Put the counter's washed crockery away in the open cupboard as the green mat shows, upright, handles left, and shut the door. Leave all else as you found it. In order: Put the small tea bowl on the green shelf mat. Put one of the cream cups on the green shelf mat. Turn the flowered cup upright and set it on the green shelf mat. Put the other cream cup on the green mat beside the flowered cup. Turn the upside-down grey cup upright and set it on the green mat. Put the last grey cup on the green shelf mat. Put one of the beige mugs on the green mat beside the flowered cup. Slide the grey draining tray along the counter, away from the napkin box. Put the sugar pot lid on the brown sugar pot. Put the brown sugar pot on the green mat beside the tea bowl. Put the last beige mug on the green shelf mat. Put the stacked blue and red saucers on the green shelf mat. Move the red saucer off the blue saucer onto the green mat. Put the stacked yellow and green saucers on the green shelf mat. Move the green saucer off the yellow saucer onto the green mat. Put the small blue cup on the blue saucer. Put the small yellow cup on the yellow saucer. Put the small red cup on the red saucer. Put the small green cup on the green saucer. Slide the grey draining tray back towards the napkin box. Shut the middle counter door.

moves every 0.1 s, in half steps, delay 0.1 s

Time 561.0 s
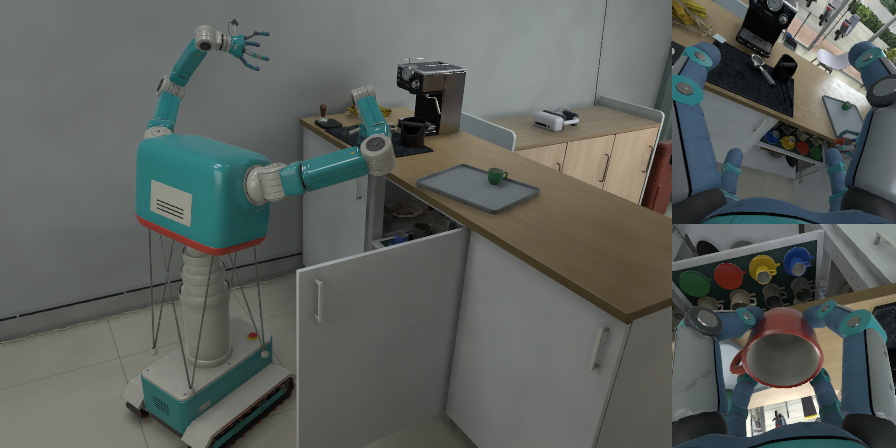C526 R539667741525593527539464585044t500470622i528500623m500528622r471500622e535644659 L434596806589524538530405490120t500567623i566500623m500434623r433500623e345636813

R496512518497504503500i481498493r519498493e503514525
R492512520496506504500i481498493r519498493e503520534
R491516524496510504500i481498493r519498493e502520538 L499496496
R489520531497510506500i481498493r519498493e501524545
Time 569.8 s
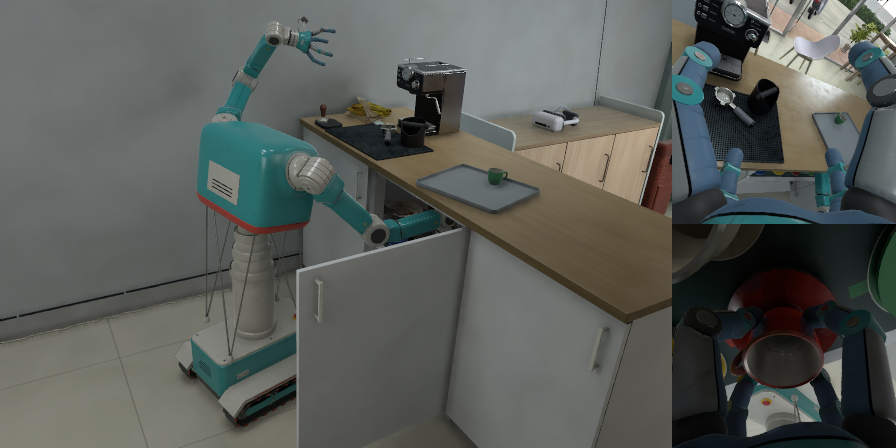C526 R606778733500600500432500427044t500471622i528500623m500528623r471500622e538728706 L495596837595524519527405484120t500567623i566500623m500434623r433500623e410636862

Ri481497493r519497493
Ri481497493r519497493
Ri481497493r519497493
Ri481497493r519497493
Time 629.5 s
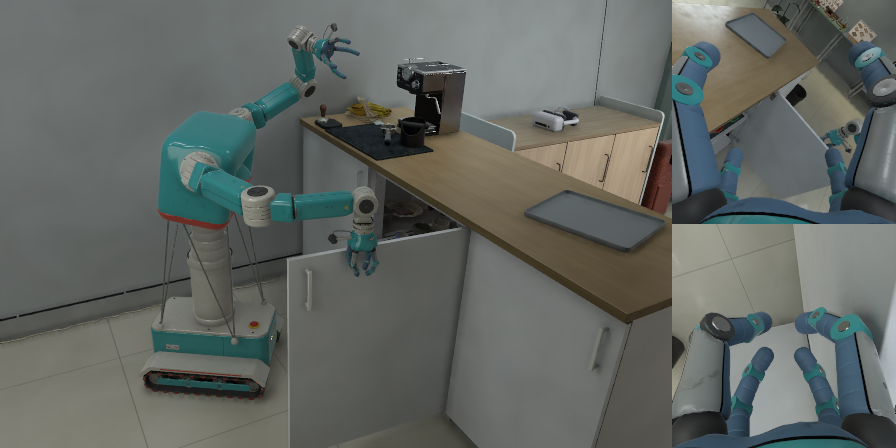C526 R524717619501600499554500584030t500478623i521500623m500522623r478500623e451668617 L511596776580524445507405469120t500567623i566500623m500434623r433500623e470636855

R467496577501498499500
R470496580500498497500e487496490
R473498585498496493500
R476498591500496489500
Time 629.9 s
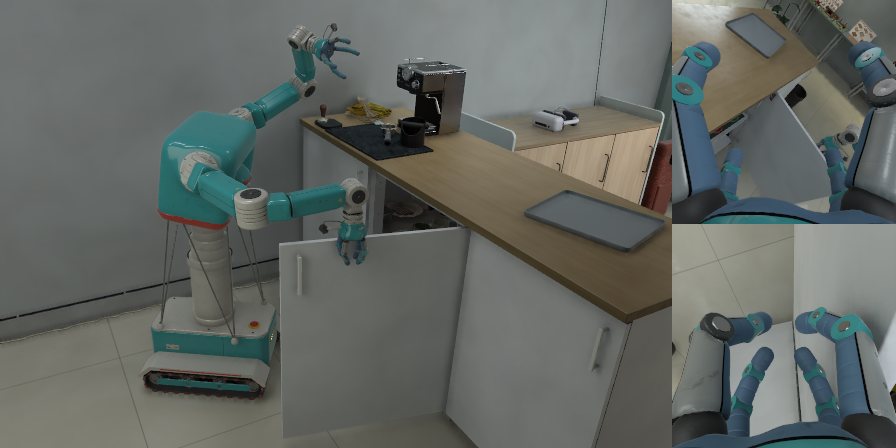C526 R517716635502600499554500584030t500478623i521500623m500522623r478500623e447668614 L511596776580524445507405469120t500567623i566500623m500434623r433500623e470636855

R479496591498494484500
R483496589500492480500
R487498591500492477500
R490498591501492476500
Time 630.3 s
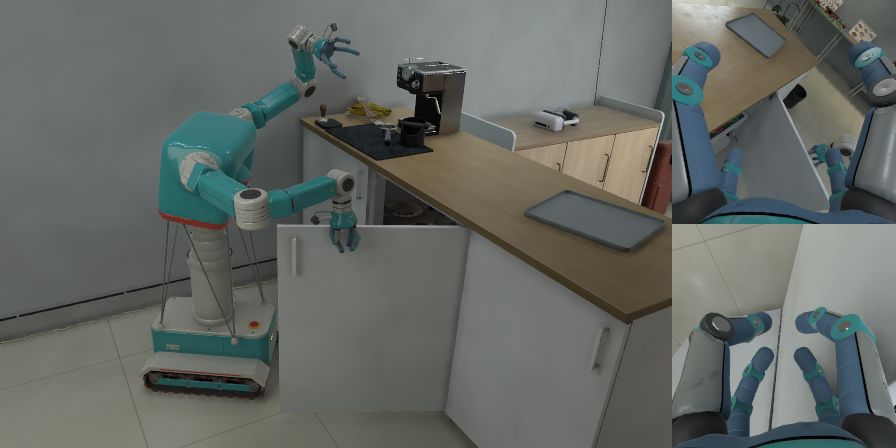C526 R513716655513599498550495587030t500478623i522500623m500522623r478500623e447669614 L511596776580524445507405469120t500567623i566500623m500434623r433500623e470636855

R493498593502492474500
R494500592504492476500
R496502591505490477500e526512525
R497502592505490477500
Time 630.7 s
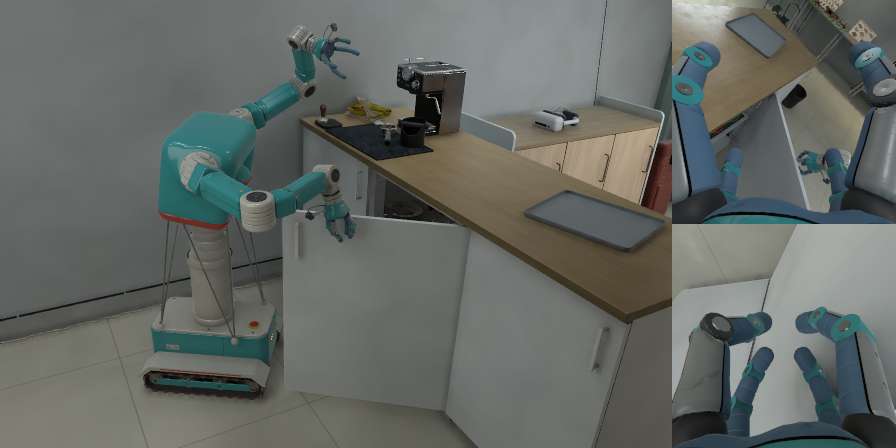C526 R512717675531595501543485589030t500478623i522500623m500522623r478500623e451672617 L511596776580524445507405469120t500567623i566500623m500434623r433500623e470636855

R499502593508492477500
R502502593510492479500
R504502590511492480500
R506502589510492481500
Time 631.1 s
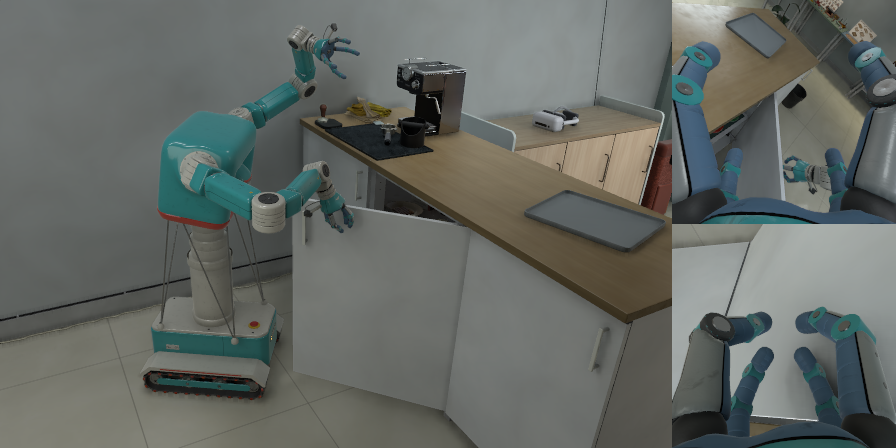C526 R513718695546589509533474591030t500478623i522500623m500522623r478500623e458677625 L511596776580524445507405469120t500567623i566500623m500434623r433500623e470636855

R511504589511492483500
R517502586512492481500
R518504582512494484500
R521504579512494484500
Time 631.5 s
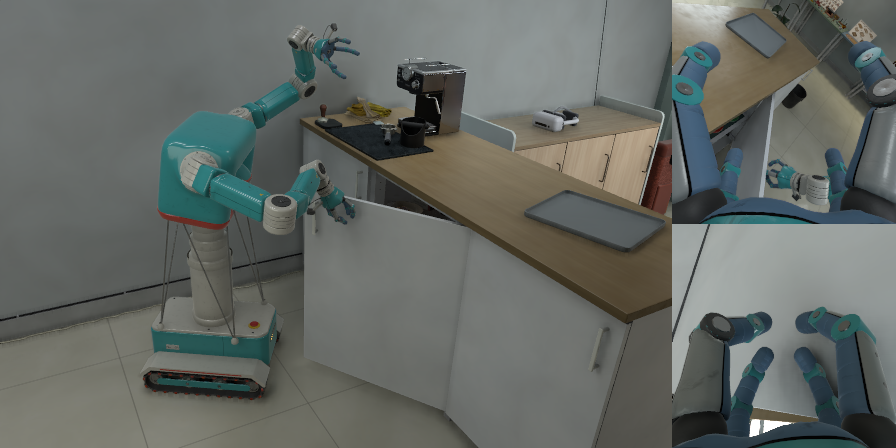C526 R516718714556580519524462590030t500478623i522500623m500522623r478500623e465683635 L511596776580524445507405469120t500567623i566500623m500434623r433500623e470636855

R522502575511496486500
R522502572513496487500m500501501e518518548
R524502567514496488500
R524502562513496490500
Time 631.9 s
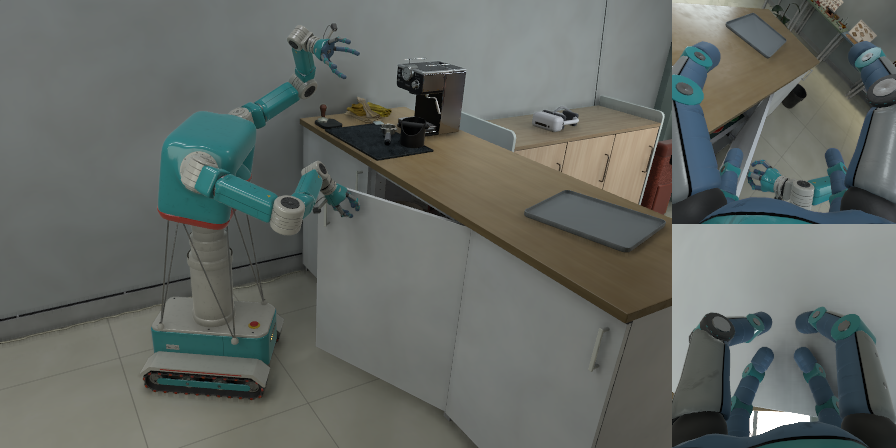C526 R521720731563572528516452586030t500478623i522500623m500522623r478500623e469688646 L511596776580524445507405469120t500567623i566500623m500434623r433500623e470636855

R524500556510498493500
R524500553510498493500
R523500551508498494500
R523502548507498496500
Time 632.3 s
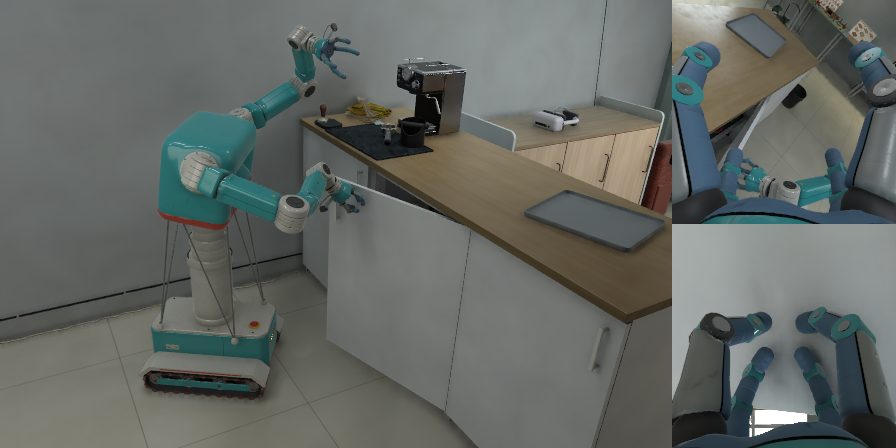C526 R527720744567566535511445583030t500478623i522500623m500522623r478500623e471691656 L511596776580524445507405469120t500567623i566500623m500434623r433500623e470636855

R525500543507498496500
R525500541508500497500
R522498538508500497500
R519498535506500497500
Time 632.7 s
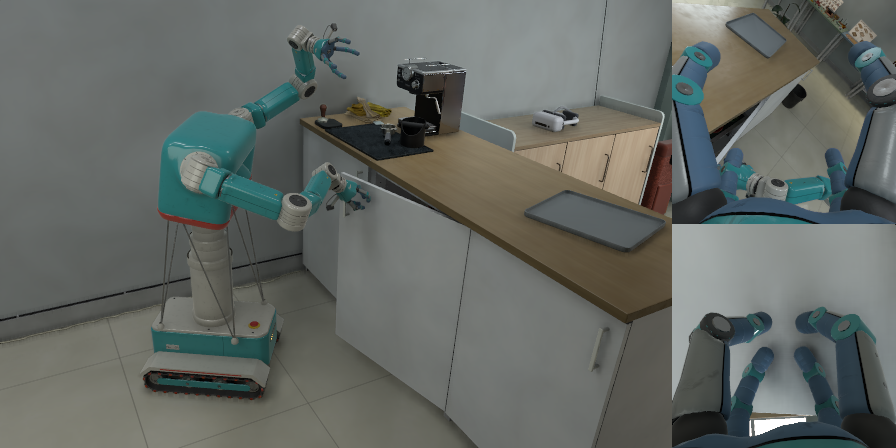C526 R532721754568562539509440579030t500478623i522500623m500521623r478500623e473693664 L511596776580524445507405469120t500567623i566500623m500434623r433500623e470636855

R519498529504500499500
R519496527504500499500
R517496525506500497500
R519498524506500497500
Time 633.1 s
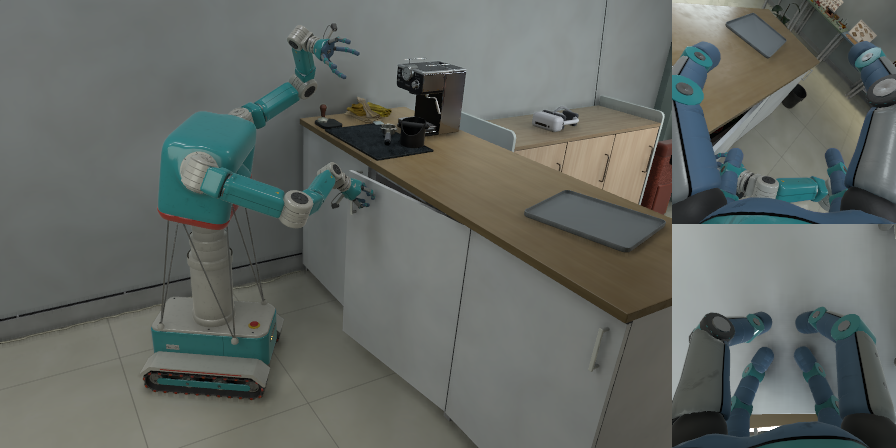C526 R537721761569560541508437577030t500478623i522500623m500522623r478500623e473694671 L511596776580524445507405469120t500567623i566500623m500434623r433500623e470636855

R519498524504500499500
R517496525504500499500
R515496522504500499500
R514498520504500499500
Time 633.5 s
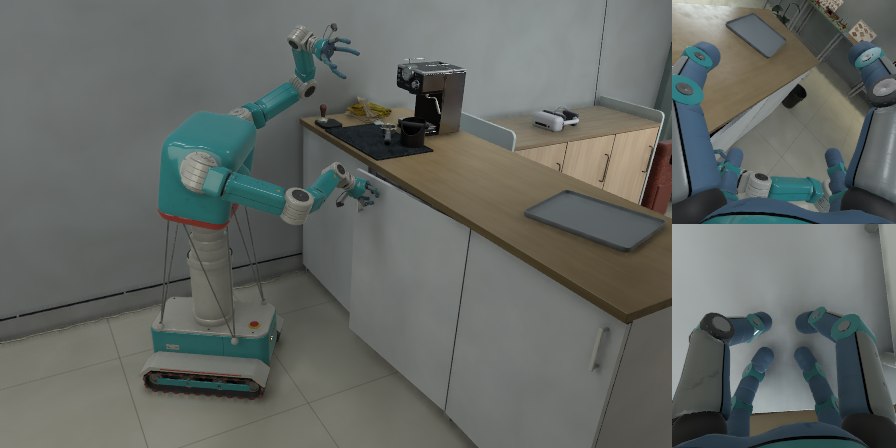C526 R541721766570557543508434575030t500478623i522500623m500522623r478500623e473694677 L511596777580524445507405469120t500567623i566500623m500434623r433500623e470636855

R513498515
R507496513503500500500
R503496506
hold
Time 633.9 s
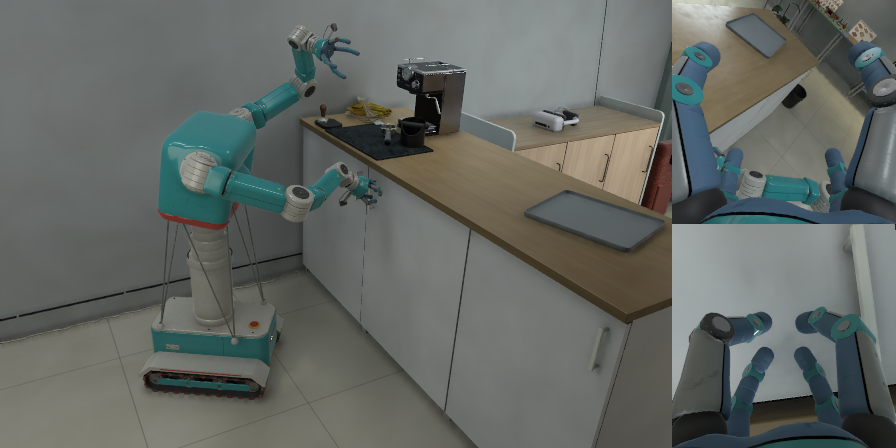C526 R544721770570556545507432573030t500478623i522500623m500522623r478500623e473694681 L511596777580524445507405469120t500567623i566500623m500434623r433500623e470636855

hold
R484494493t500496500i504500500m500504500r496500500e503498486
R470490485t500488500i513500500m500512500r488500500
R459488477t500481500i520500500m500519500r481500500
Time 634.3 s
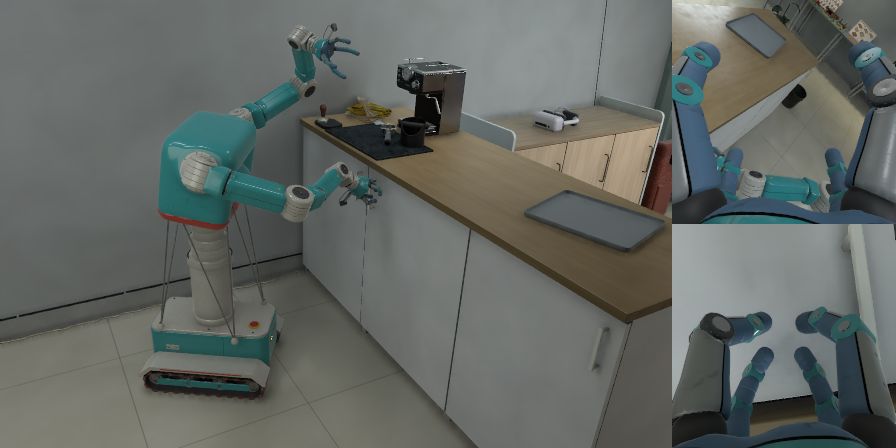C526 R542721769570556545507432573034t500476624i523500623m500523623r477500623e473694678 L511596777580524445507405469120t500567623i566500623m500434623r433500623e470636855

R449486473i517500500r483500500
R440484470
R433482466
R430482463
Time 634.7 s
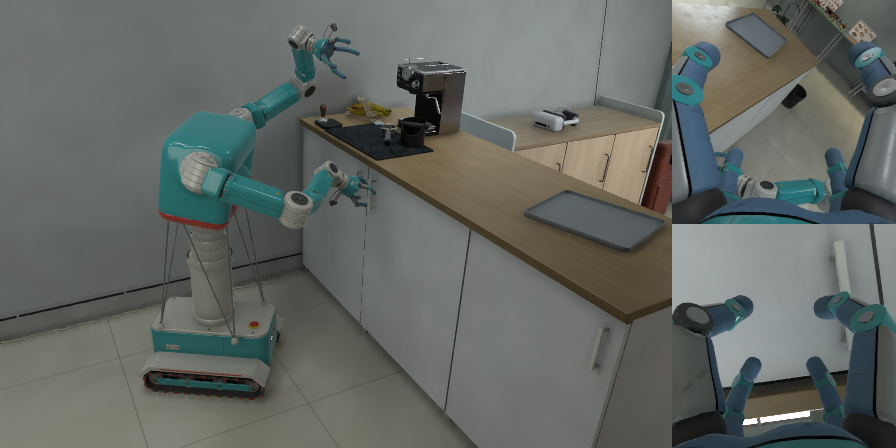C526 R533719764570556545507432573067t500459624i540500623m500539624r460500623e473696671 L511596776580524445507405469120t500567623i566500623m500434623r433500623e470636855

R433482463
R437484467
R446484473e492500468
R456488477e494498475
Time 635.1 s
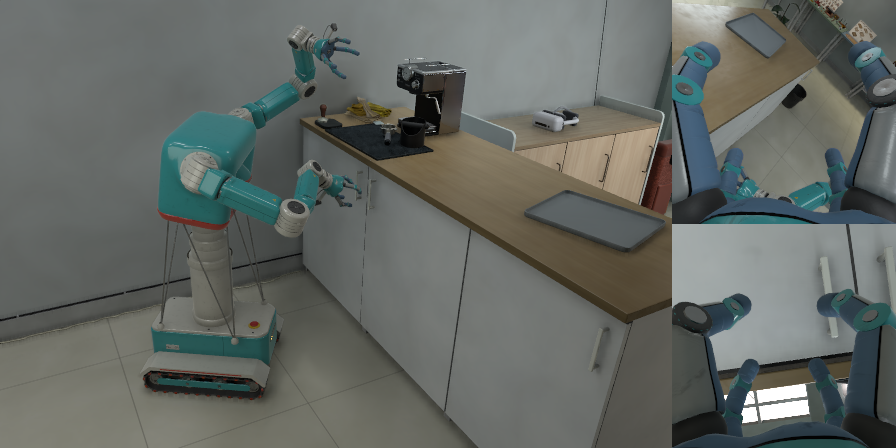C526 R518715756570556545507432573069t500458624i542500623m500541624r458500623e470698661 L511596776580524445507405469120t500567623i566500623m500434623r433500623e470636855

R464490482
R479494490
hold
hold
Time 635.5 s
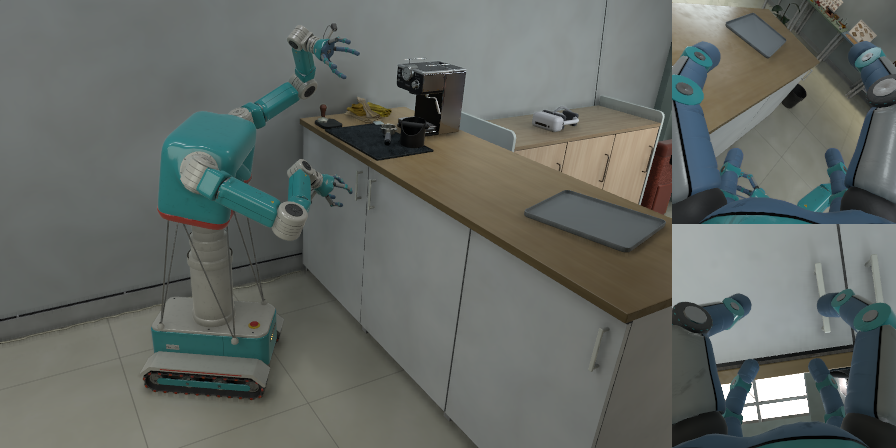C526 R511714752570555545507432573069t500458624i542500623m500541624r458500623e469698657 L511596776580524445507405469120t500567623i566500623m500434623r433500623e470636855

hold
hold
hold
hold
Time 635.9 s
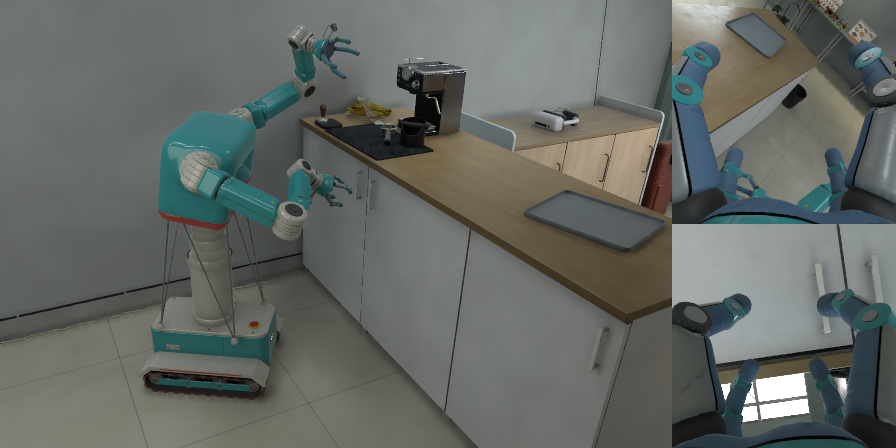C526 R511714752570556545507432573069t500458624i542500623m500541624r458500623e469698657 L511596777580524445507405469120t500567623i566500623m500434623r433500623e470636855

hold
hold
hold
hold
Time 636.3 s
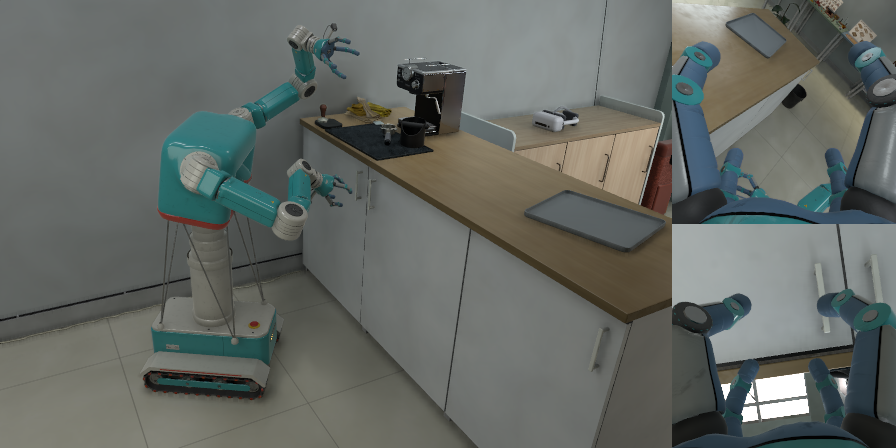C526 R511714752570556545507432573069t500458624i542500623m500541624r458500623e469698657 L511596777580524445507405469120t500567623i566500623m500434623r433500623e470636855

hold
hold
hold
hold
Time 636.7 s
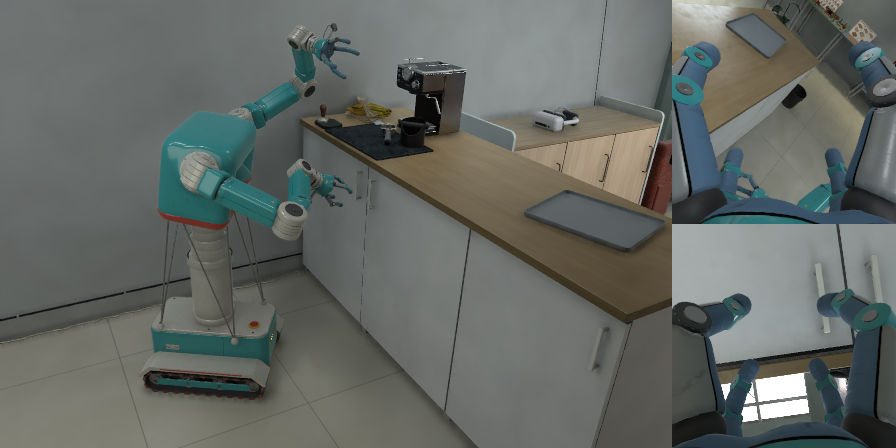C526 R511714752570556545507432573069t500458624i542500623m500541624r458500623e469698657 L511596777580524445507405469120t500567623i566500623m500434623r433500623e470636855

hold
hold
hold
hold
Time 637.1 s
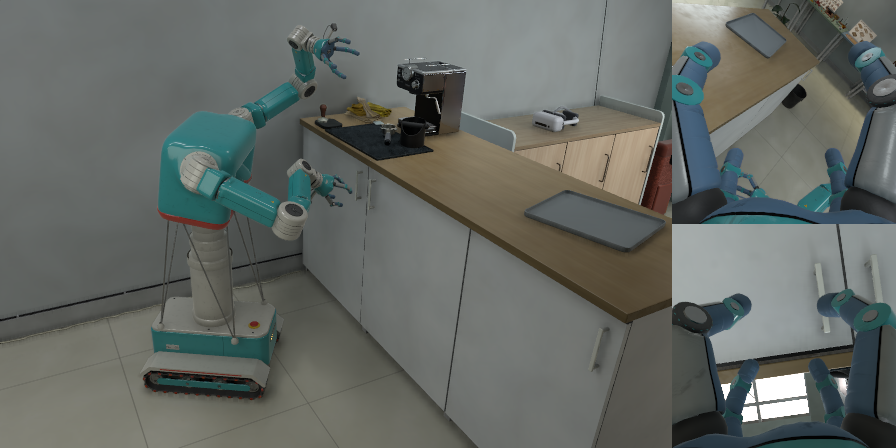C526 R511714752570556545507432573069t500458624i542500623m500541624r458500623e469698657 L511596777580524445507405469120t500567623i566500623m500434623r433500623e470636855

done
